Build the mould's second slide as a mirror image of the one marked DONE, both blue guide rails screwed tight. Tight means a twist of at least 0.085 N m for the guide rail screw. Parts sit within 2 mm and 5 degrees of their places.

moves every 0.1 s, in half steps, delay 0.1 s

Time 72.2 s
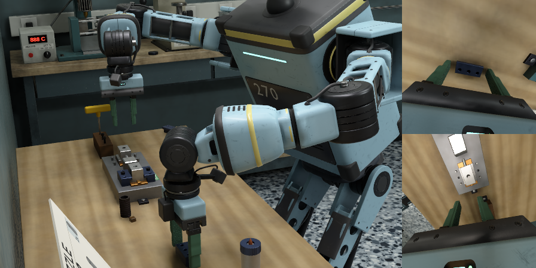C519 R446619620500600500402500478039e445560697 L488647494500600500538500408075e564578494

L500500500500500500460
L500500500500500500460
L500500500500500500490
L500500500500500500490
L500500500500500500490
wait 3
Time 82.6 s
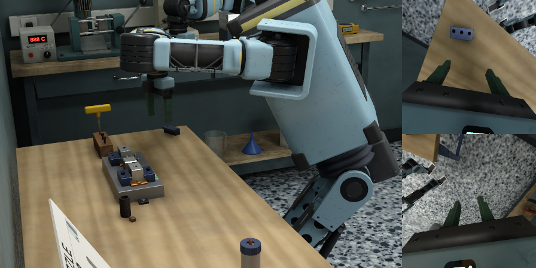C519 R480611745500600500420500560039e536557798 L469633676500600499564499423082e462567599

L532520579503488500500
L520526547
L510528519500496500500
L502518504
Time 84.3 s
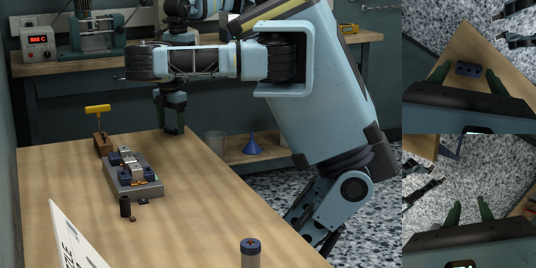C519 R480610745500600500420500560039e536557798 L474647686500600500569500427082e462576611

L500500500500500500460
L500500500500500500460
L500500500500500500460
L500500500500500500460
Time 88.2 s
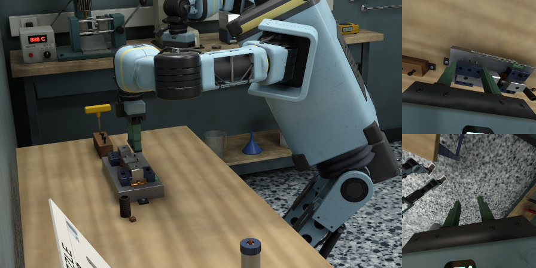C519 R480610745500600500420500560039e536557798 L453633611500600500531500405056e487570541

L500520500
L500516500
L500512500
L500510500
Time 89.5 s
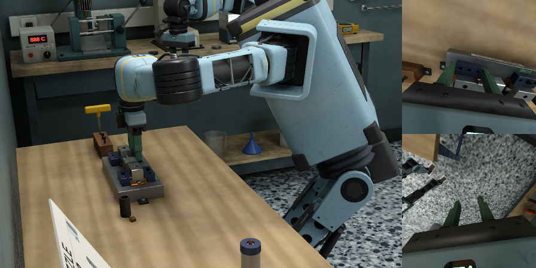C519 R480611745500600500420500560039e536558798 L453640611500600500530500405067e486572542

hold
L500490500
L500472500
L497452503500494500461
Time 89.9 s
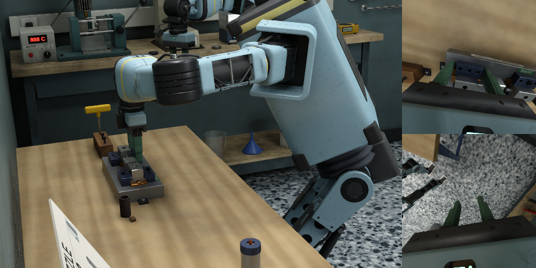C519 R480611745500600500420500560039e536557798 L453638611500600500530500405067e487571541

L491436511500486500500
L478444526500468500500e480472523
L459470547500442500500e460478545
L446492562500422500500e450482560
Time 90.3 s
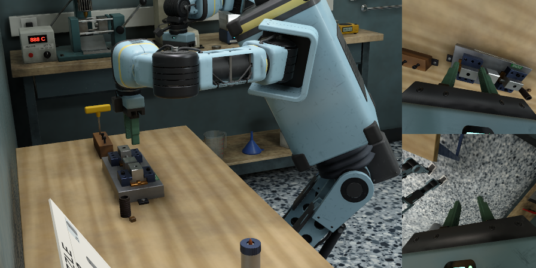C519 R480610745500600500420500560039e536557798 L450627615500600500547500412031e482567546

L441502570501414498500
L438500571502412501500
L441498570502410501500
L445498566500416500500
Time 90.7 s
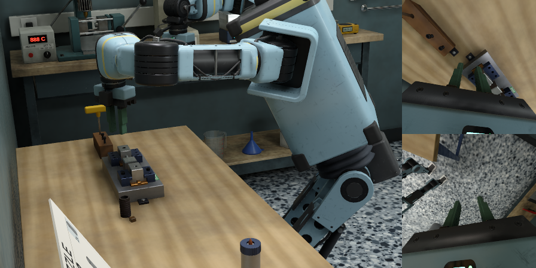C519 R480610745500600500420500560039e536557798 L437626629500600500590500457028e472565562

L450502557500426500500
L464512541502446501500e479496551
L482524521502472501500e489502528
L492522506500490503500e496510507
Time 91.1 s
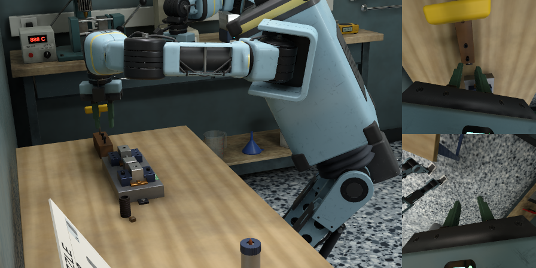C519 R480610745500600500420500560039e536557798 L428628640500600500600500503028e467565573

L498516499e497508503
L500502500500500500500
hold
hold
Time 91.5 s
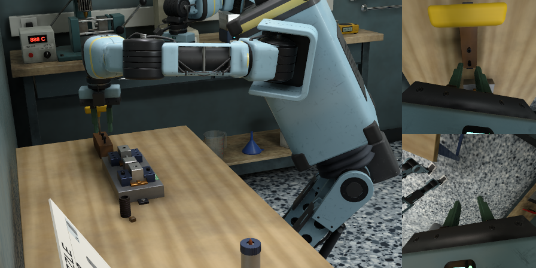C519 R480610745500600500420500560039e536557798 L428630641500600500600500505028e466566574

hold
L500512500
L502522501
L502526501
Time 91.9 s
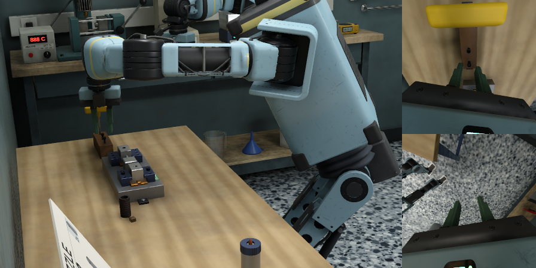C519 R480610745500600500420500560039e536557798 L428633641500600500600500505028e466567574

L502524501
hold
L500504500
hold
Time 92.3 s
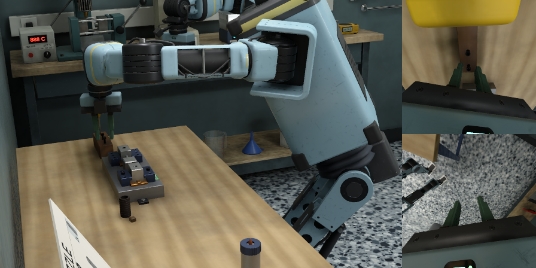C519 R480610745500600500420500560039e536557798 L428636641500600500600500505028e466569574

L500500500502500501472
hold
L500500500500500500500
hold
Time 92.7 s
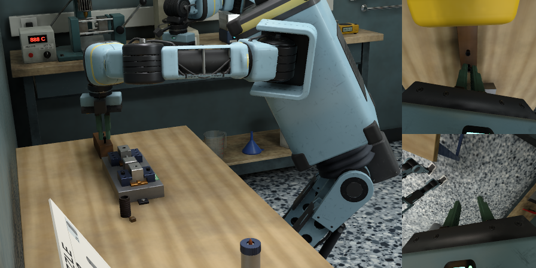C519 R480610745500600500420500560039e536557798 L428636641500600500600500505009e466569574

hold
hold
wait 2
L500486500
L501470498500496500500
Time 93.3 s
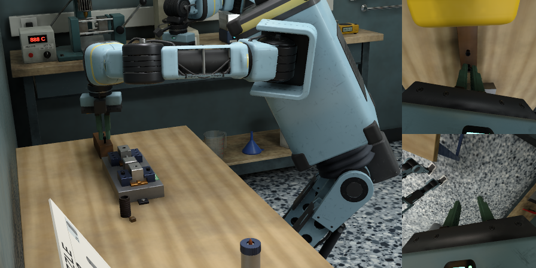C519 R480611745500600500420500560039e536557798 L428635641500600500600500505009e466568574

L505454486500480500500
L509450471500458500500
L513462455500432500500
L518482444500414500500
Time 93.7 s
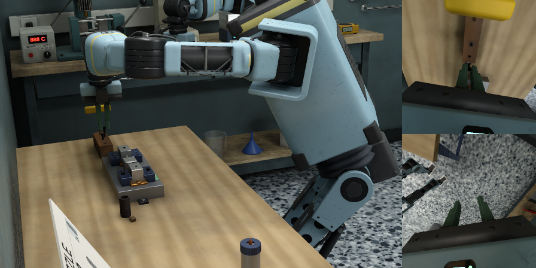C519 R480610745500600500420500560039e536557798 L430626635499600500594501534009e469564568

L520492438501408498500e528486447
L519490436501406498500
L520488438498404499500
L520486438498406499500
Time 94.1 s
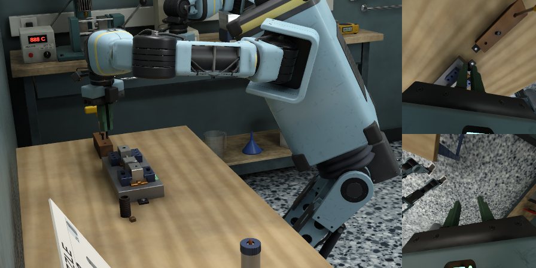C519 R480610745500600500420500560039e536558798 L434623622500600500550500586009e476562556

L520484438500406500500
L517482438500406500500
L515486447500416500500e535494464
L514494457500432497500e528492471
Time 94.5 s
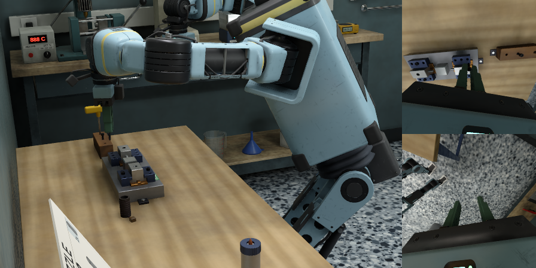C519 R480610745500600500420500560039e536558798 L437620609500600500486500599009e483562546

L508508475500460500500e516502482
L502522491500486500500
L498526499
L500522500
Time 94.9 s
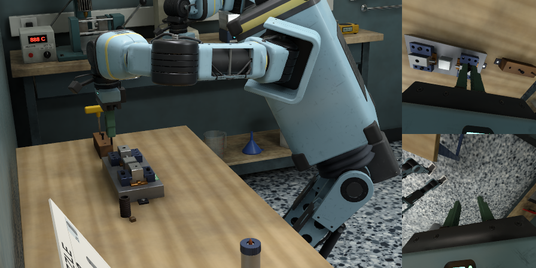C519 R480611745500600500420500560039e536557798 L438624606500600500469500595009e485563544

L500512500
hold
hold
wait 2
L500512503
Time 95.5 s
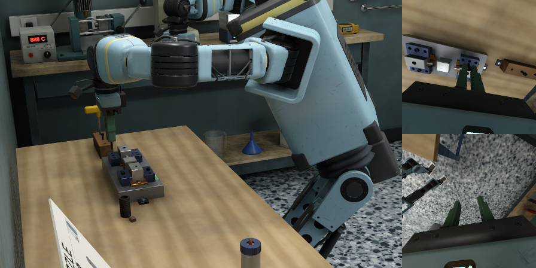C519 R480610745500600500420500560039e536557798 L438625606500600500469500595009e485564544

L500522506
L500522503
L499516502
L500512500
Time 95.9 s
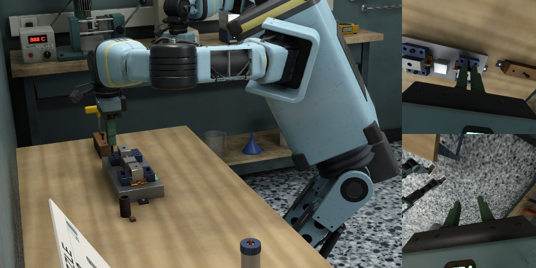C519 R480611745500600500420500560039e536557798 L438629606500600500469500595009e485565544

L500510500
L500506500
hold
L500500500
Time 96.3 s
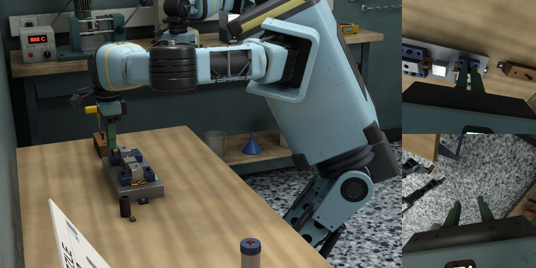C519 R480610745500600500420500560039e536557798 L438631606500600500469500595009e484566544

hold
L500502500
L500510500
L500518500
L500520500
L500518500
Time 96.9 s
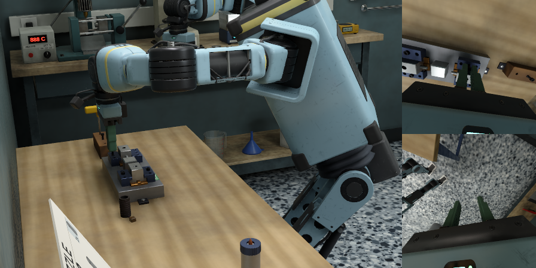C519 R480610745500600500420500560039e536557798 L438633606500600500469500595009e484567544

L500512500
hold
hold
L500502503500500500512
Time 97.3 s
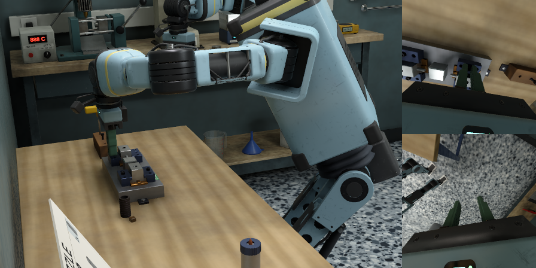C519 R480610745500600500420500560039e536557798 L438635606500600500469500595009e484567544

hold
R500500500
hold
L500492500
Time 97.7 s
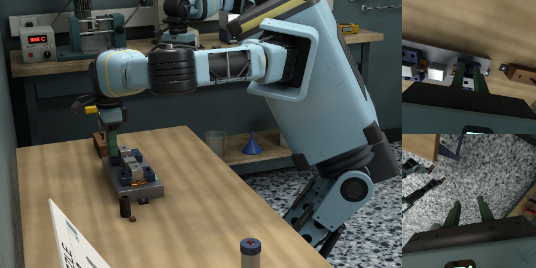C519 R480610745500600500420500560039e536557798 L439635607500600500469500595021e484567545

L498480499
L496468507500500500507
L493460526
L483464559e465472546
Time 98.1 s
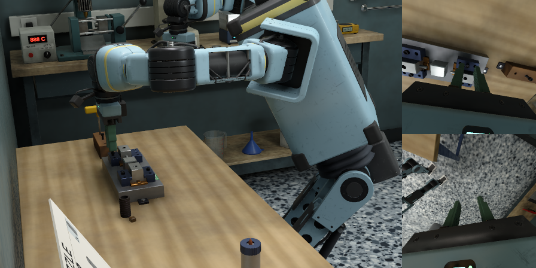C519 R480610745500600500420500560039e536557798 L438629609500600500469500595028e483565546

L469480593
L462492616
L460496624
L462496619
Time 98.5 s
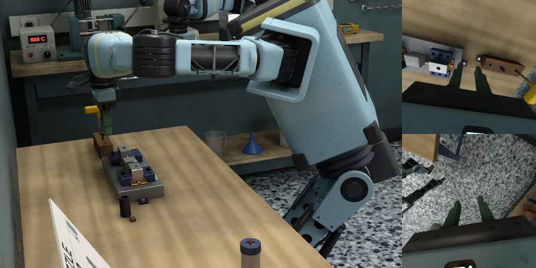C519 R480611745500600500420500560039e536557798 L431626631500600500469500595028e471562565

L467500607
L475510580
L486524543
L492526515
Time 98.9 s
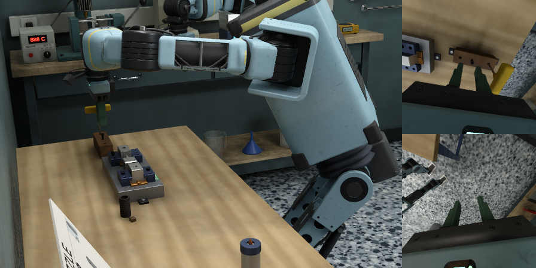C519 R480611745500600500420500560039e536557798 L426628649500600499469501595028e464564582

L497514503
hold
hold
hold
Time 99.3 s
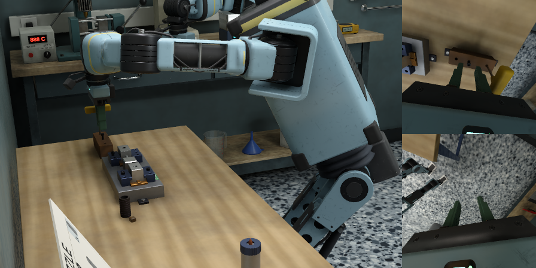C519 R480610745500600500420500560039e536557798 L425630649500600500469500595028e464565583

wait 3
L500512500
L500524500
L500530500500502500500
L499526502e498504506
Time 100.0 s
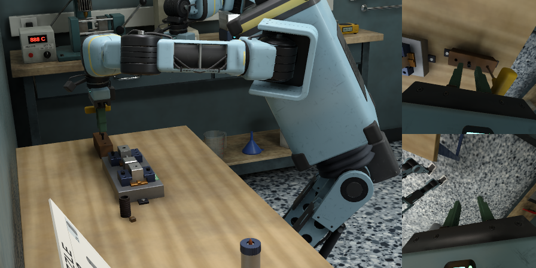C519 R480610745500600500420500560039e536557798 L425633649500600500469500595028e464567583

L500516500e500500500
hold
hold
hold
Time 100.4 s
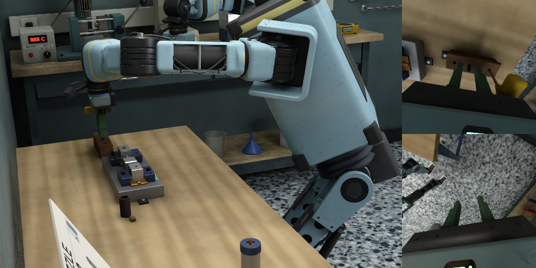C519 R480610745500600500420500560039e536558798 L425636649500600500470500595028e464567583

L500500500500500500472
hold
hold
hold
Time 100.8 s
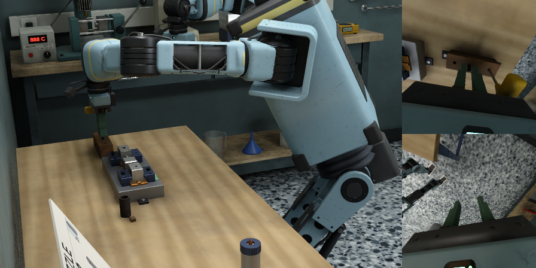C519 R480610745500600500420500560039e536558798 L425636649500600500470500595009e464567583

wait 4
L499486502
L501470498
L509454487
L525450469
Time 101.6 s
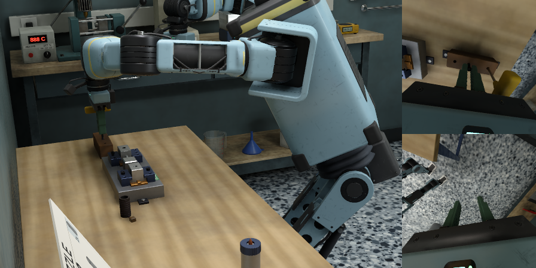C519 R480610745500600500420500560039e536558798 L425632649500600500470500595009e464564581

L545458443
L561474418
L571482408
L572484406e554494399
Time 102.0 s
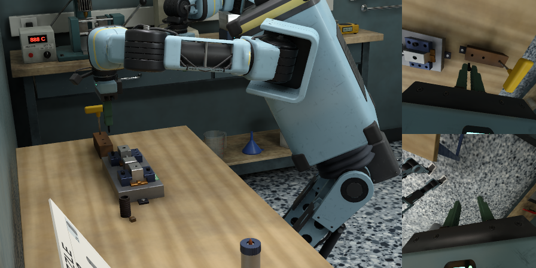C519 R480610745500600500420500560039e536558798 L435624635499600500470500595009e472561563

L572482406498498499500e565494405
L568480411e567498412
L556492430
L538500451
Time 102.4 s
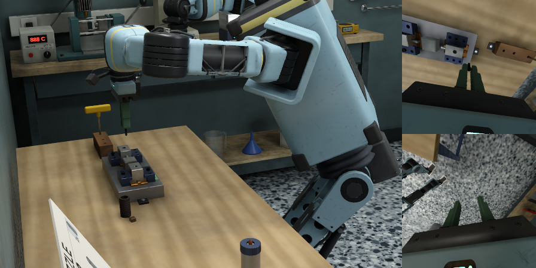C519 R480610745500600500420500560039e536557798 L450620616499600500469500595009e485561544

L520516475
L505520491
L501522498
L500518500
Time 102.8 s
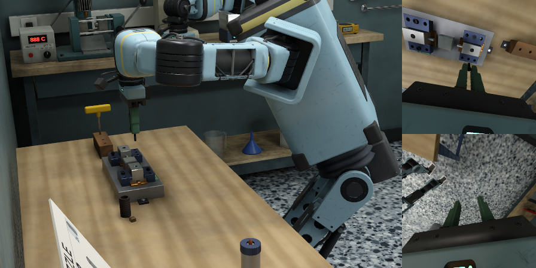C519 R480611745500600500420500560039e536557798 L454623611500600500469500595009e488563541

L500512500
hold
hold
hold
